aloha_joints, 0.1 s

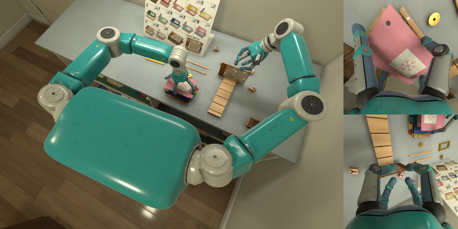R joints 78 57 -63 67 118 -89 -12, 544 -269 182, -14 47 -87, 81 56 17, 32, tips 0 -23 123, 23 0 123, 0 23 123, -23 0 123. L joints 84 19 -76 91 -98 85 83, 404 -26 73, 1 -3 -100, 100 -8 1, 102, tips 0 59 123, 86 0 117, 0 -56 123, -80 0 120. Torso joints 413. Base. Camera -12 -202 845, 29 19 -94, 38 -92 -6
[1.469, 0.330, -1.325, 1.580, -1.706, 1.481, 1.452, 0.81, 0.000, 0.059, 0.123, 0.086, 0.000, 0.117, 0.000, -0.056, 0.123, -0.080, 0.000, 0.120, 1.353, 1.003, -1.108, 1.163, 2.058, -1.561, -0.203, 0.25, 0.000, -0.023, 0.123, 0.023, 0.000, 0.123, 0.000, 0.023, 0.123, -0.023, 0.000, 0.123, 0.413, 0.000, 0.000, 0.000]

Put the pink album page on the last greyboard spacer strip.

[1.449, 0.320, -1.337, 1.551, -1.704, 1.470, 1.427, 0.69, 0.000, 0.052, 0.124, 0.088, 0.000, 0.116, 0.000, -0.046, 0.123, -0.080, 0.000, 0.120, 1.265, 1.077, -1.080, 1.227, 1.973, -1.409, -0.310, 0.25, 0.000, -0.023, 0.123, 0.023, 0.000, 0.123, 0.000, 0.023, 0.123, -0.023, 0.000, 0.123, 0.413, 0.000, 0.000, 0.000]
